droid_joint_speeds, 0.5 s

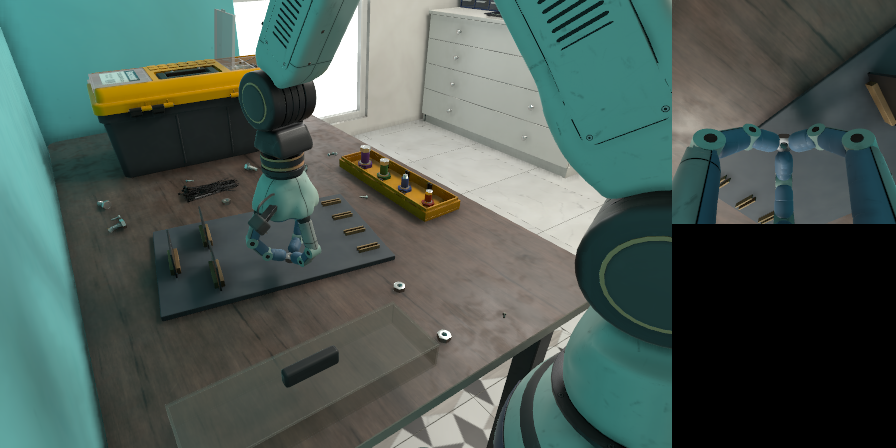R joints 17 19 118 6 33 1, 381 -120 44, 0 0 -100, 92 -39 0, 12, tips 0 -14 132, 12 7 132, -12 7 132. Torso joints 161. Base. Camera 91 358 453, 34 -78 -53, -92 -40 -1

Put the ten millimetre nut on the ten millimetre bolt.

[0.38, -0.06, -0.11, 0.07, 0.20, -1.09, 1.00, 0.000, 0.000, 0.000, 0.000, 0.000, 0.000, 0.000, 0.000, 0.000, 0.000, 0.000, 0.000, 0.000]
